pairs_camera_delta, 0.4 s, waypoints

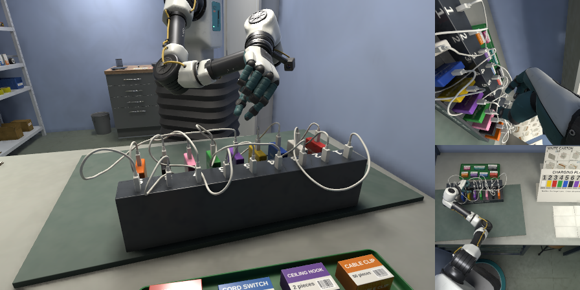R 54 -68 519, -51 86 6, 35 27 -90, 19, tips 15 23 124, 15 71 125, 6 43 74, -10 40 66, -21 39 59. Base. Camera 347, -2 -92 -39

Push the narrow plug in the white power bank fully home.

position x=+67 y=-29 z=+10 rotation rx=-0.6 ry=-10.9 rz=+4.6 grip=+1 thumb thumb_x=+0 thumb_y=+0 thumb_z=+0 index index_x=+0 index_y=+0 index_z=+0 middle middle_x=+0 middle_y=+0 middle_z=+0 little little_x=+0 little_y=+0 little_z=+0 | base forward=+0 left=+0 turn_left=+0.0
